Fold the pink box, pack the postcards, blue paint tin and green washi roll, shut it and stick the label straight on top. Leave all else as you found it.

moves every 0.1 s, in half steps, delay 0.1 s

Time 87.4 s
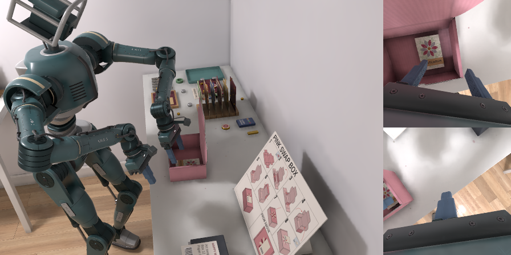C534 R456715491533594489468501405000e390639444 L479726542524597491467500406082e470652618

B495523462
B496518470
B497513479
B499507488
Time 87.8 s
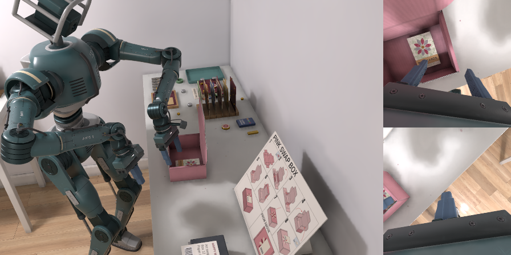C534 R447715491531594486457500410000e375639453 L475726539523597488456500410082e475652616

hold
hold
hold
hold
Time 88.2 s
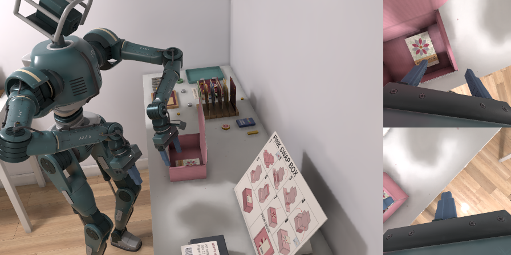C534 R445715491531594485455501411000e373639454 L475726538523597488454500411082e476652615

L502480522500498500500
L503458546500494500500
L506438566501490502500
L509428579502488503500
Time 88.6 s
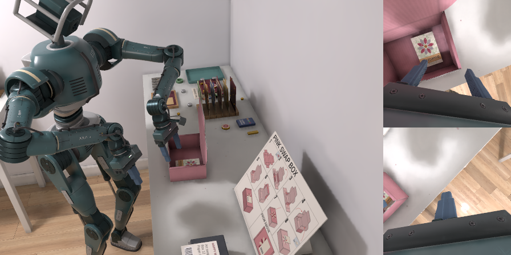C534 R445715491531594485455501411000e373639454 L475721545523597489457500410082e478648624

L512424587502488503500e508454588
L513426589502488503500e500452591
L516428589502488503500e493456592
L520430591505488503500
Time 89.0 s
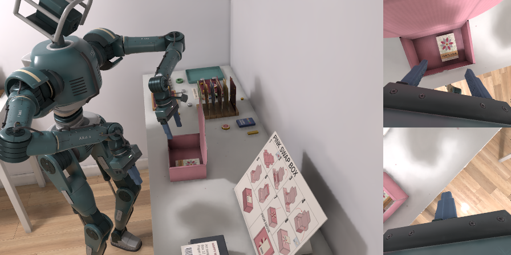C534 R445715491531594485455501411000e373639454 L478704563522597491465500406082e479638643

L524434593505488503500
L531434595505486503500
L540442596508486504500
L547452595510486503500e470484572
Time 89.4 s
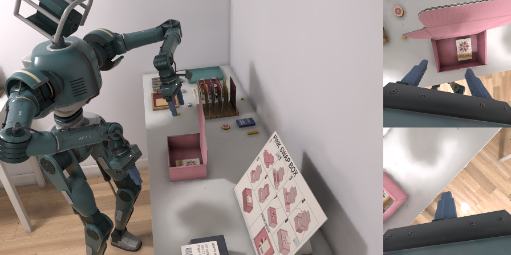C534 R445715491531594485455501411000e373640454 L483690583520598496474502403082e473633662

L558468594508486501500e468488566
L570482593508486501500
L578502584509486498500
L585520573508486494500
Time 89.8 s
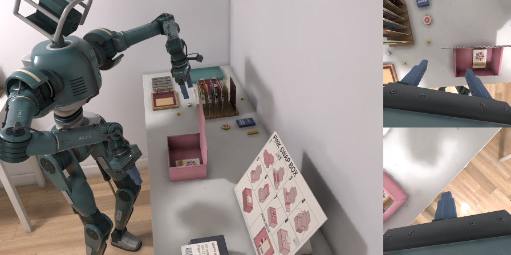C534 R445715491531594485455500411000e373639454 L494684601519598503483507402082e468632673

L591540564505486491500
L590550554503486488500
L590560544500486484500
L590568537499488483500e505514493
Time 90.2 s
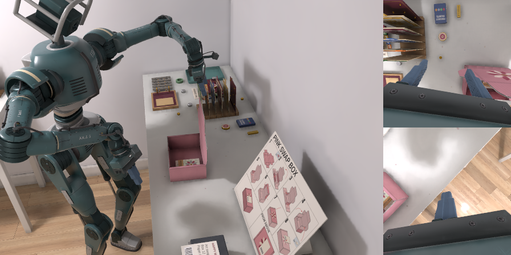C534 R445715491531594485455500411000e373639454 L513691616524597509494511401082e465636677

L589576532498488481500e510518487
L587576526497488480500
L583582521495488481500
L582582520494488479500
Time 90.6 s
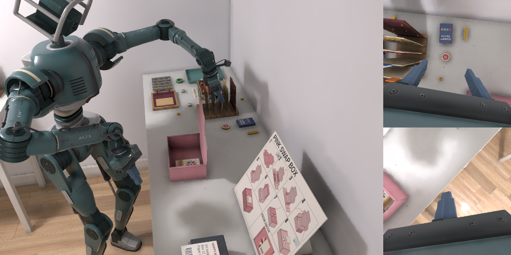C534 R445715491531594485455500411000e373639454 L531707624534593511504511401082e467641675

L580582518492488476500
L578582515492490476500
L564572511492492481500
L549554505492492483500
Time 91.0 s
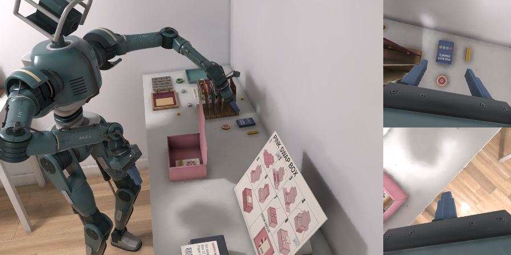C534 R445715491531594485455500411000e373639454 L549724629547587511514505401082e470649669

L528530501
hold
hold
hold
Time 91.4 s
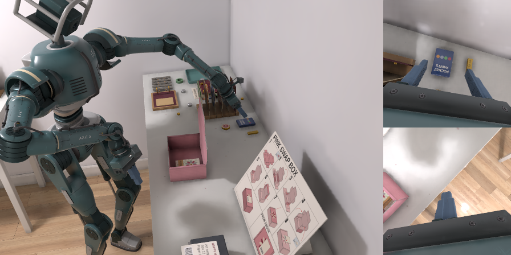C534 R445715491531594485455500411000e373639454 L555732630553584510518501402082e471654665

hold
hold
L509532508e505512486
L519564518e507528469
L525580519e507542457
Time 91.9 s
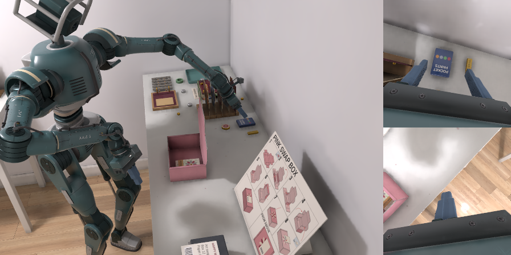C534 R445715491531594485455500411000e373639454 L556734631553584510518500402082e472655664

L523574513499500498494e506546452
L515554506
L507530502
L502512499500500500494
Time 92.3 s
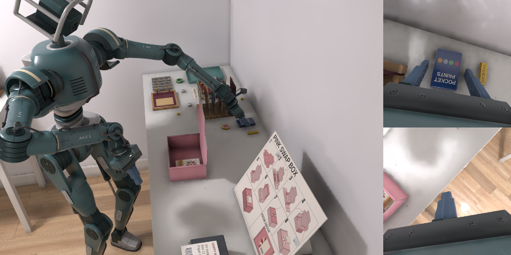C534 R445715491531594485455500411000e373639454 L561749634554584510518500402076e473664655

hold
hold
L500500500500500500494
hold
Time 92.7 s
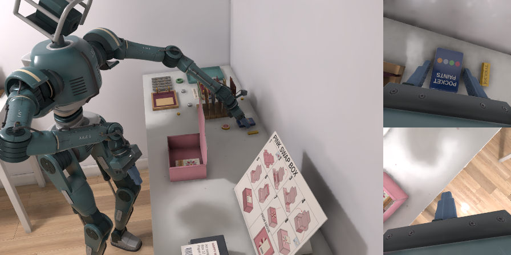C534 R445715491531594485455500411000e373639454 L561751634554584510518500402070e473665654

L500500500500500500494
hold
L500500500500500500494
hold
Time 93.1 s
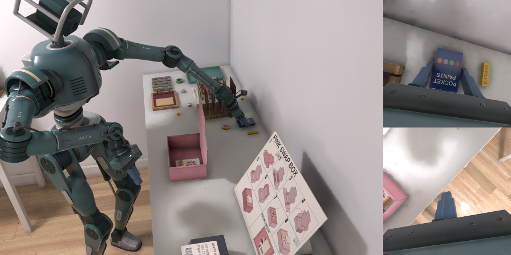C534 R445715491531594485455500411000e373639454 L561751634554584510518500402059e473665654

L500494500500500500494
L500466500
L501434502
L501418502
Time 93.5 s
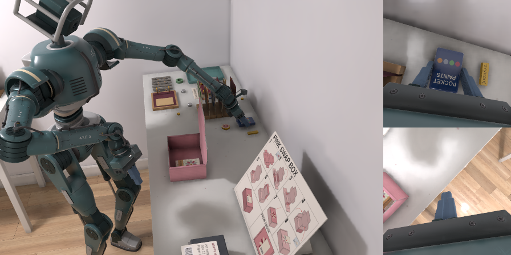C534 R445715491531594485455500411000e373639454 L561748633554584510518500402057e473663655

L500422500
L500452500
L500484500
hold
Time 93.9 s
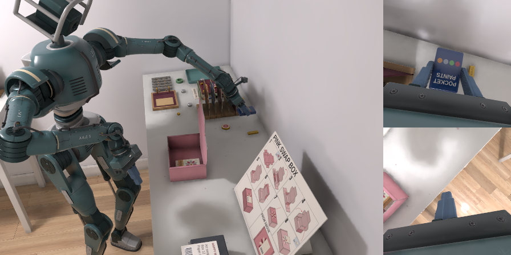C534 R445715491531594485455500411000e373639454 L561733634554584510518500402057e472655662

hold
L481478495505498509500
L456454489512496519500e503464508
L428434485514496525500e497454522
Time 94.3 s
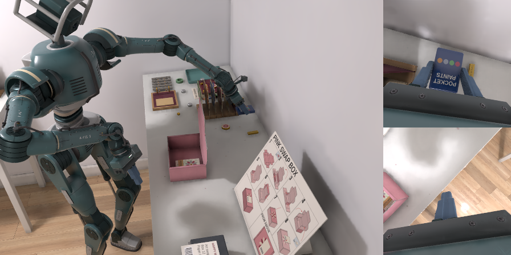C534 R445715491531594485455500411000e373639454 L558730633550586512519503402057e472654663

L405432486514496527500e492450529
L390436489511496527500e487458535
L383444490508498524500
L379458488506498518500
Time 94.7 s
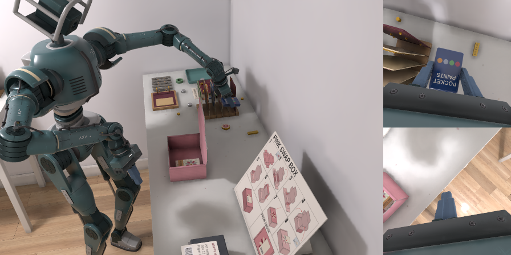C534 R445715491531594485455500411000e373639454 L538716630533592521520515403057e471644669

L379464485504498515500
L377474482501500512500
L376482478496502508500
Re501500502 L377492469495502504500e483494524
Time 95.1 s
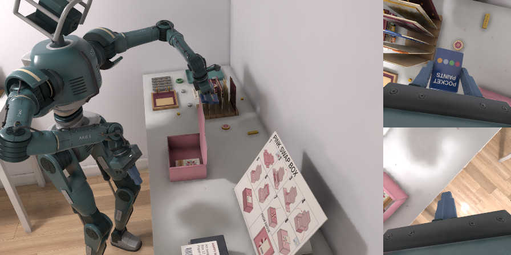C534 R445715491531594485455500411000e373639454 L512710626525594523518518403057e465641678

L382500460494504502500e496498508
L392508443493504498500e509506488
L400516428492504493500e526510465
L421524412491506489500e542512434
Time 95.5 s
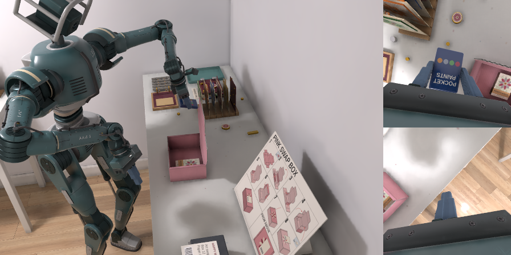C534 R445715491531594485455500411000e373639454 L486710613528595517515513402057e466642677

L443528398489506486500
L467532389490506485500
L486532381492506483500
L506532381495506484500e531528377
